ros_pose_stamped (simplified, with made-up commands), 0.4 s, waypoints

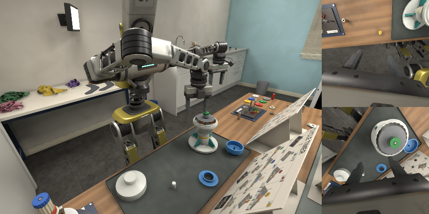R 350 85 241, 1 0 -100, 56 83 0, 70. L 251 403 276, 1 0 -100, -32 -95 -1, 70. Base. Camera 728 -448 578, -69 58 -44, 66 75 -3
right_pose: {position: {x: 0.3502, y: 0.0848, z: 0.2407}, orientation: {x: 0.293, y: 0.956, z: 0.001, w: 0.005}}
right_gripper: {position: 0.0702}
left_pose: {position: {x: 0.2509, y: 0.4025, z: 0.2758}, orientation: {x: -0.986, y: 0.164, z: -0.003, w: 0.002}}
left_gripper: {position: 0.0696}
base: {forward: 0.0000, left: 0.0000, turn_left: 0.000}

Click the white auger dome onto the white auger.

right_pose: {position: {x: 0.3357, y: -0.0590, z: 0.1941}, orientation: {x: 0.262, y: 0.965, z: 0.000, w: 0.002}}
left_pose: {position: {x: 0.2508, y: 0.4025, z: 0.2760}, orientation: {x: -0.986, y: 0.164, z: -0.003, w: 0.003}}
base: {forward: -0.0002, left: 0.0000, turn_left: 0.000}
